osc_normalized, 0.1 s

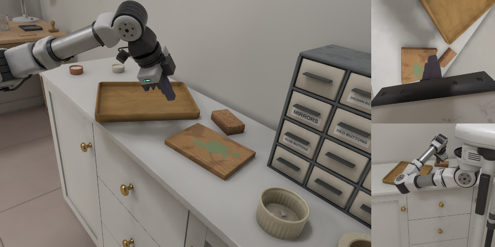R 578 -401 120, 28 -43 -86, 90 -21 39, 0. Camera -108 -373 427, 86 -10 -49, -6 -99 9

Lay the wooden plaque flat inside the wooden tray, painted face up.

[-0.017, -0.139, -0.032, 0.054, -0.040, -0.025, 1.00]
